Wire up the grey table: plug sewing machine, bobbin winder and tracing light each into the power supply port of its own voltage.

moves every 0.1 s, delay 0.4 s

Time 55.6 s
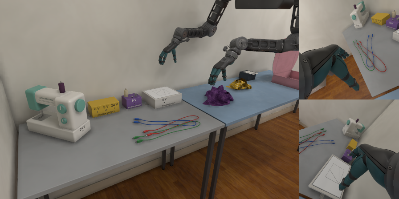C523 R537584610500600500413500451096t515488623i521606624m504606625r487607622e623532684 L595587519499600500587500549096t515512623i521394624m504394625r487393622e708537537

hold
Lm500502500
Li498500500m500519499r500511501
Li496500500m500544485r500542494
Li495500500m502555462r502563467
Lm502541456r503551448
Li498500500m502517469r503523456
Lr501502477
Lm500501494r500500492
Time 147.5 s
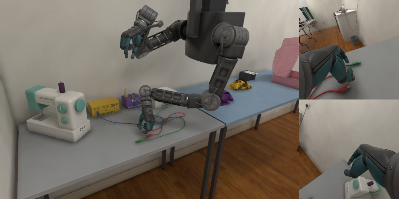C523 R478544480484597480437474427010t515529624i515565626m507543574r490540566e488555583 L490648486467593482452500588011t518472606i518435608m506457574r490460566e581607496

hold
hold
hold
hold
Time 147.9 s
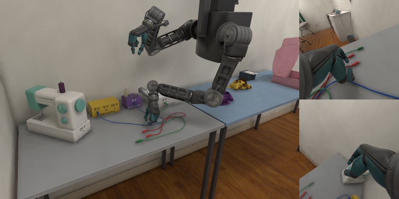C523 R484545501482597482429475435010t515529624i515565626m507543574r490540566e506555602 L497649507465593486463500593011t518472606i518435608m506457574r490460566e588607505

hold
hold
hold
L499504496
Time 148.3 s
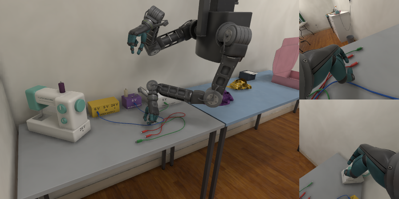C523 R483544501482597482429474435010t515529624i515565626m507543574r490540566e505555602 L495648506465593486463500593011t518472606i518435608m506457574r490460566e587607504

L497508491
L495513485
L495516484
L496517486
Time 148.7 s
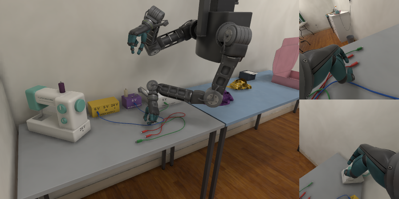C523 R483544501482597482429474435010t515529624i515565626m507543574r490540566e505555602 L496648506465593486463500593011t518472606i518435608m506457574r490460566e587607504

L497516490
L498514495500501500500
L499511499
L500506500
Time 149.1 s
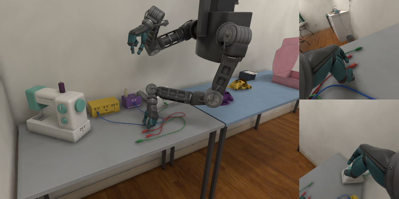C523 R483544501481597482429474435010t515529624i515565626m507543574r490540566e505555602 L494653501465593486463500593011t518472606i518435608m506457574r490460566e587607502

L500502500
hold
Lt499495500i500505500
hold
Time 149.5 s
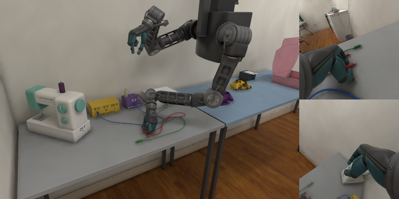C523 R483544501481597482429474435010t515529624i515565626m507543574r490540566e505555602 L493659498465593486463500593011t518472606i518435608m506457574r490460566e586606502

Li501505500
Lt500498500i501505500
Li501505500
Lt500502500i500505500
Lt500500499i500502498
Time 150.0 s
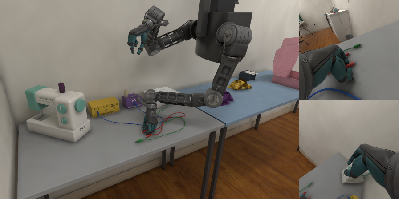C523 R483544501481597482429474435010t515529624i515565626m507543574r490540566e505555602 L493660498465593486463500593006t517469606i518438608m506457574r490460566e586606502

Lt501493497i501506496m500500498r500500498
Lt501487494i502510494m500500497r500500497
Lt501487494i502510494m500500497r500500497
Lt501491496i502509496m500500497r500500497
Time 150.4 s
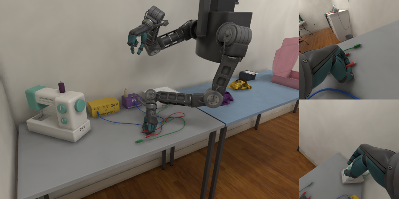C523 R483544501481597482429474435010t515529624i515565626m507543574r490540566e505555602 L493660498465593486463500593002t518467606i519443608m506457574r490460566e587606502

Lt501495498i501505498m500500497r500500497
Lm500500497r500500497
Lm500500497r500500497
Lm500500497r500499497
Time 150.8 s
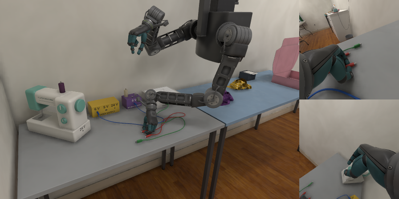C523 R483544501482597482429474435010t515529624i515565626m507543574r490540566e505555602 L493660498465593486463500593000t517465605i519444607m507457571r490460563e587606502

L500494500
L500483500i501506497m500500497r500499498
L495476505500505500500
L487475512500514500500e497499491
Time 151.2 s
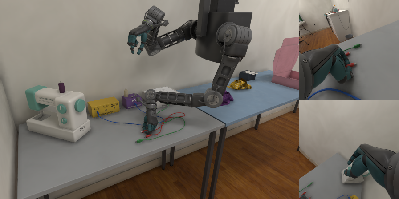C523 R483544501481597482429474435010t515529624i515565626m507543574r490540566e505555602 L493660498465593486463500593000t517465606i519444608m507457567r490460559e587606502

L479479520500522500500m500499499r500499499e494498488
L474487523500526500500
L473493525500528500500
L472494526501529500500m500499500e490496486
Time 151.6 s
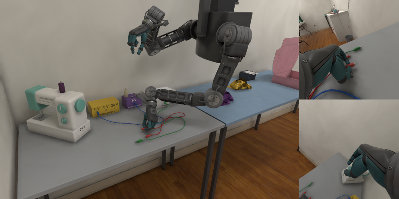C523 R483544501482597482429474435010t515529624i515565626m507543574r490540566e505555602 L492654499465593487466500594000t517465606i519444608m507457564r490458557e587607501

L472494526501529500500t501493497i501508496e484493478
L471494525501529501500t502491496i502509495e482491477
L472495525500529501500t502490495i502510494e483491483
L472495526501529500500t502489494i502511493e484492488
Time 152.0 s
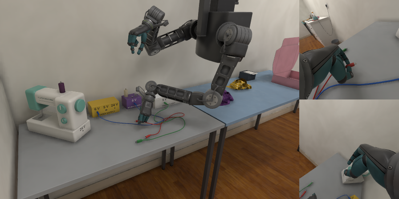C523 R483544501481597482429474435010t515529624i515565626m507543574r490540566e505555602 L483648509463593500500501600000t517465606i519444608m507456563r490457556e584606497

L472495526501529500500t502487493i502512492e482491491
L471493526501529500500e480490492
L471495526501528500500t502486493i500514491e478488495
L471500528501527500500i502514492e475487499
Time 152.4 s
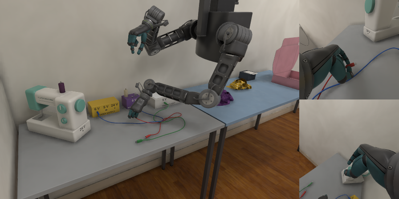C523 R483544500481597482429474435010t515529624i515565626m507543574r490540566e505555602 L471646520466593515541501591000t518465606i519444608m507455563r490457556e577602489

L474507527501522501500e476487506
L479517524501513501500e481491514
L486521520501506500500
L492520515
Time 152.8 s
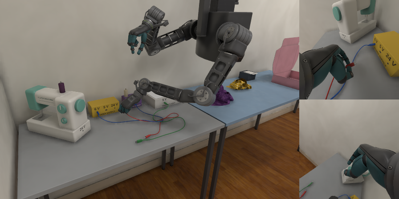C523 R483544501481597482429474435010t515529624i515565626m507543574r490540566e505555602 L460644532475593527574500567000t517465606i519444608m507455563r490457556e568598487

L496513509
L498506503t502488494i502512493r500499500
Lt502492497i502508496m500500499
Lt502494497i501506496
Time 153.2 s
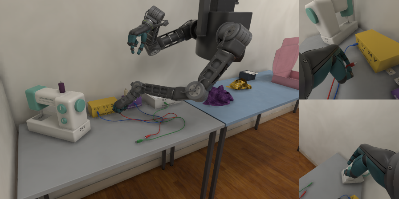C523 R483544500481597482429474435010t515529624i515565626m507543574r490540566e505555602 L452648541481593532587500550000t517465606i519445608m507455563r490457556e560594492

Lt501494497
hold
hold
L500500499
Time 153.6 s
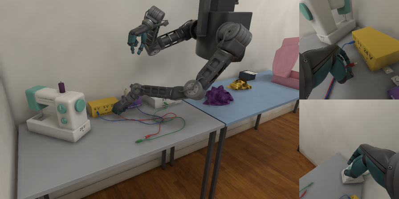C523 R483544501481597482429474435010t515529624i515565626m507543574r490540566e505555602 L450653545482593533587500549000t518465606i521445609m507455563r490457556e559593495

hold
hold
hold
L497500504499500500500
L494500508498499499500
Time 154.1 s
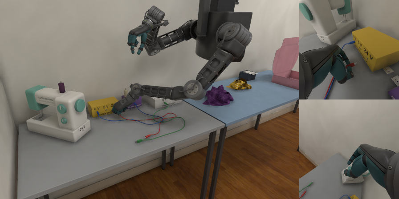C523 R483544501481597482429474435010t515529624i515565626m507543574r490540566e505555602 L450653545482593533587500549001t518465606i519445608m507455562r490456556e559593495

L490499514497499498500
L489500516497499498500e481487517
L490499514497499498500e481485514
L493499510497499498500e485487512
L495500508e490491508
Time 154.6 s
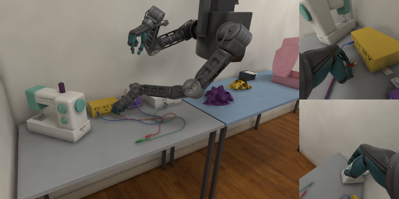C523 R483544501482597482429474435010t515529624i515565626m507543574r490540566e505555602 L449653547482593531587500550001t518465606i519445608m507455562r490456556e557593497

L497500506e493494504
L498499504e494495501
L498499504e495494501
L497499505e494494502
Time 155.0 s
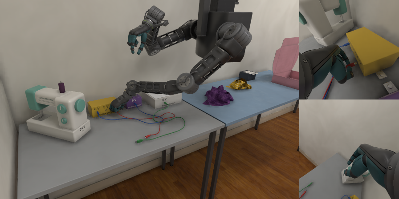C523 R483544501481597482429474435010t515529624i515565626m507543574r490540566e505555602 L445653552485595527586500551001t518465606i519445608m507455562r490456556e550587503

L497498506t502493498i501508496e495494502
Lt502492497i501509495m500500501
Lt503490496i502510494
L498498504t503488495i502511493
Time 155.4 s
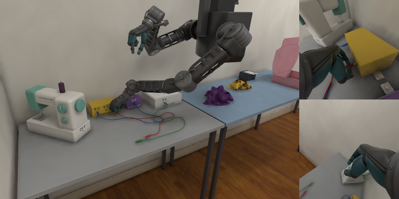C523 R483544500482597482429474435010t515529624i515565626m507543574r490540566e505555602 L445653553485595526586500551001t517465606i519445608m507455562r490456556e548585504

Lt503487494i501513492
Lt503486492i498515489
hold
Li502514490
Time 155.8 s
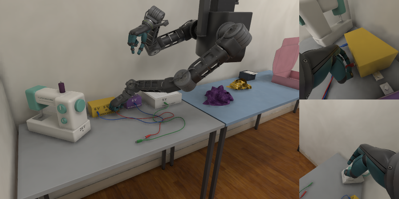C523 R483544500482597482429474435010t515529624i515565626m507543574r490540566e505555602 L444653553485595526586500551000t517465606i523444609m507455563r490456556e547584504

Lt505486493
hold
L498499504500499500500
L497498504e495495502
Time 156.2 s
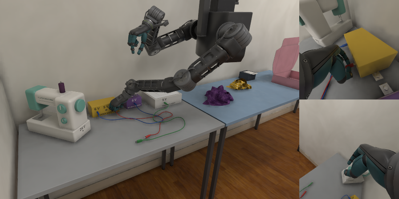C523 R483544500482597482429474435010t515529624i515565626m507543574r490540566e505555602 L444653554485595526586500551000t516465606i520445608m507455563r490456556e546583505

L496498505500499501500e494493501
L496498505e495494502
hold
hold
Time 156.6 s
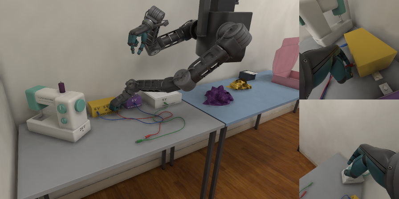C523 R483544500482597482429474435010t515529624i515565626m507543574r490540566e505555602 L444653554485595526586500551000t516465606i519445608m507455563r490456556e546583505

L497497507501498500500
L497496510501497500500t506480488i504518486e495494508
L496496513500497500500t507478487i505519485e493492510
L495495514500497500500i505520485e493491512
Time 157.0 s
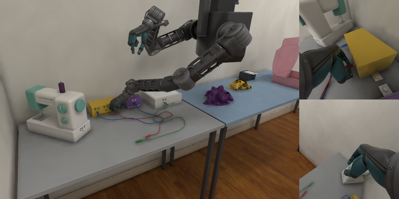C523 R483544500482597482429474435010t515529624i515565626m507543574r490540566e505555602 L444653554484595526585500552000t516465606i519445608m507455563r490456556e545582505

L494494515501497501500e494492513
L494494516501498501500e494491513
Lt505479486
hold
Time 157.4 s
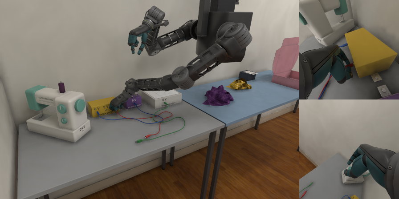C523 R483544500482597482429474435010t515529624i515565626m507543574r490540566e505555602 L444653555483596525583500556000t516465606i519445608m507455563r490456556e544580506

hold
hold
L497496508501502500500
L498497504501503500500e499499492
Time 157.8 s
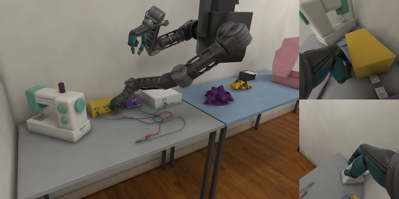C523 R483544500482597482429474435010t515529624i515565626m507543574r490540566e505555602 L444652556482595524581500558000t515464606i518444609m507455563r490456556e542578508

L499499500501504501500e498498488
L500500498501504501500
L500500496500503500500
L500500495e497497491
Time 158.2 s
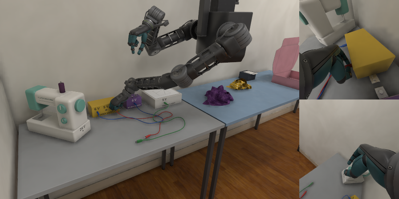C523 R483544500482597482429474435010t515529624i515565626m507543574r490540566e505555602 L444652556483595525582500557000t514464606i518444609m507455563r490456556e542578508

L500500495500501500500e497497493
Le499499495
hold
hold
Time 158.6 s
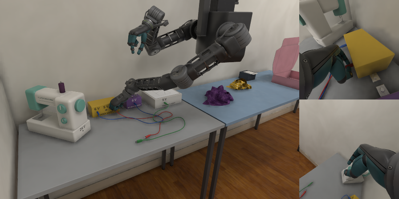C523 R483544501481597482429474435010t515529624i515565626m507543574r490540566e505555602 L444652556483595526585500553000t516464606i519445609m507455563r490456556e542578503

hold
L500500499500500500500
hold
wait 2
Lt501486492i503513491
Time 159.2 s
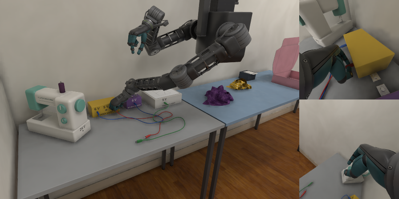C523 R483544501482597482429474435010t515529624i515565626m507543574r490540566e505555602 L444652556484595527585500552000t517464606i519445609m507455563r490456556e541577502

Lt500498499i500503499
Lt500502500i500499500
Lt501504501i500496500
Lt501506500i499491499m500501502r500501502
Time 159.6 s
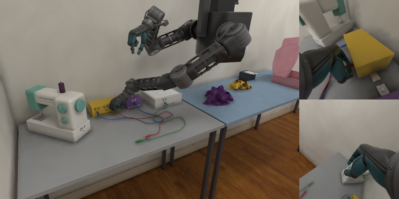C523 R483544501481597482429474435010t515529624i515565626m507543574r490540566e505555602 L444652556484595527585500552000t517464606i519445609m507455563r490456556e541577502

Lt501506500i499492499m500501505r500502505
Lt500502499i499496499m500502507r500501505
Lt500498500m500501507r500501505
Li500501500m500500506r500501505
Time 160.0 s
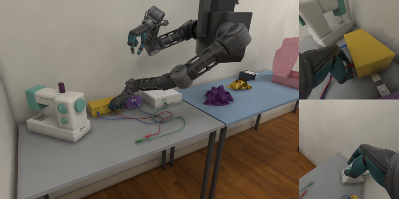C523 R483544501482597482429474435010t515529624i515565626m507543574r490540566e505555602 L444652555484595527585500552004t517468607i518442609m507455563r490456556e541577502

Le503504503
L500500500500499500500r500501503
L501500500t500502500i500498500e506507504
L502492495499499500500e504506493
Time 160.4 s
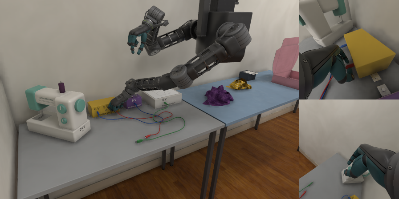C523 R483544501481597482429474435010t515529624i515565626m507543574r490540566e505555602 L444652555484595527585500552009t517470607i518436608m507457571r490458562e541577502

L505483488500497500500e503503479
L510474478500489500500
L518470471501480500500
L526474468501474501500
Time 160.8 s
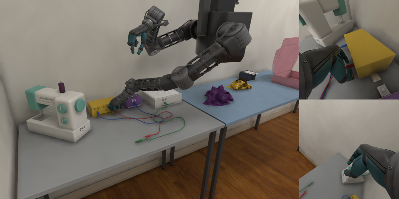C523 R483544501481597482429474435010t515529624i515565626m507543574r490540566e505555602 L444652555483595527585500553008t517470607i518436608m507457574r490460566e543579503

L531482465500471501500
L535492463500470501500e517512482
L538499463500470501500e518512484
L540502463500470501500
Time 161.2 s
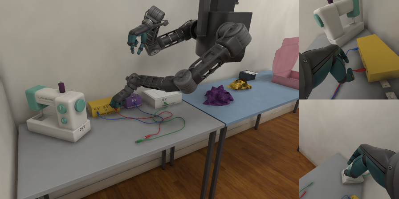C523 R483544501481597482429474435010t515529624i515565626m507543574r490540566e505555602 L449641545478595523573500569011t517471607i518434608m507457574r490460566e545581493

L540502464500470500500
L540503464500470500500
L540503463500470501500
L540503463499470501500
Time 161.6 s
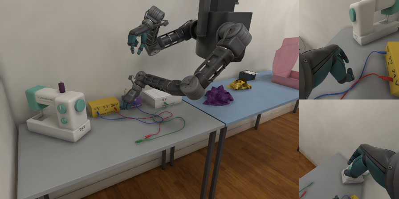C523 R483544501482597482429474435010t515529624i515565626m507543574r490540566e505555602 L463638529468594513538500593011t517471607i518434608m507457574r490460566e552586484

L539503464499471501500
L530502473500477501500e535525520
L523503479499483500500e539529536
L520506485499486499500e532522537
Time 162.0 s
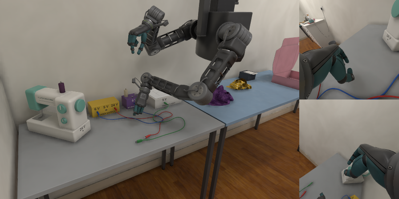C523 R483544501482597482429474435010t515529624i515565626m507543574r490540566e505555602 L480638513464593499496500600011t517471607i518434608m507457574r490460566e562592480

L517504485499488500500e524513529
L516505484499488500500e520510526
L517512485499487500500e517508521
L516519487499489500500
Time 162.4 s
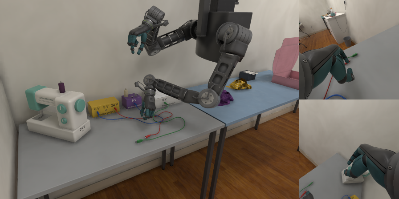C523 R483544501482597482429474435010t515529624i515565626m507543574r490540566e505555602 L490639503465593489469499595011t517471607i518434608m507457574r490460566e576601485

L509520492499494500500
L503517496
L500510500
hold
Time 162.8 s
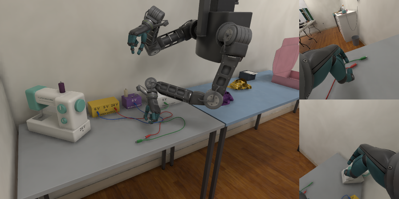C523 R483544501482597482429474435010t515529624i515565626m507543574r490540566e505555602 L498642495468593482450500587011t517471607i518434608m507457574r490460566e585606496

hold
hold
hold
L500500501
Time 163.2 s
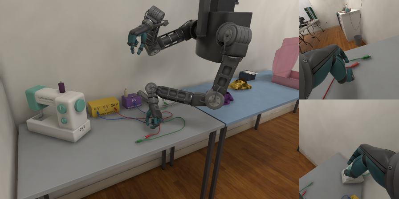C523 R483544501481597482429474435010t515529624i515565626m507543574r490540566e505555602 L499648493469593480448501585011t517471607i518434608m507457574r490460566e587606497

hold
L500500501
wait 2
L499503496
L498508491
L497513485
L496516483
L496518485
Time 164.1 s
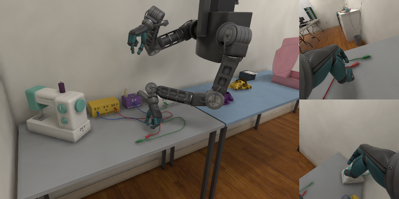C523 R483544501481597482429474435010t515529624i515565626m507543574r490540566e505555602 L499648494469593480448501585011t517471607i518434608m507457574r490460566e587606497

L498517489
L499514495
L500511498500501501500
L500506500
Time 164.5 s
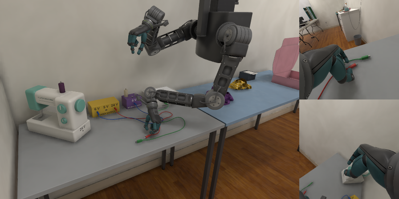C523 R483544501481597482429474435010t515529624i515565626m507543574r490540566e505555602 L498654488469593480448501585011t517471607i518434608m507457574r490460566e586606495

hold
hold
Lt500495500i500505500
hold
